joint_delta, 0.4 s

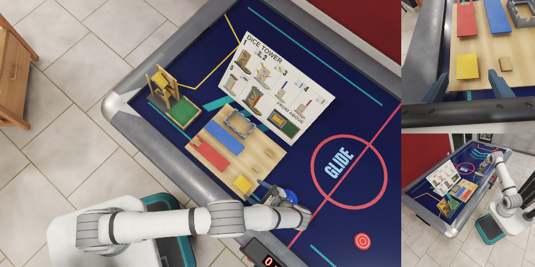R joints 104 65 74 34 81 29, 51 -544 821, 66 38 -65, 50 -87 0, 71. Torso joints 519. Base. Camera -57 -289 2103, 29 -10 -95, -31 -95 0

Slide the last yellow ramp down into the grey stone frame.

R495504513505484492495 B500500500
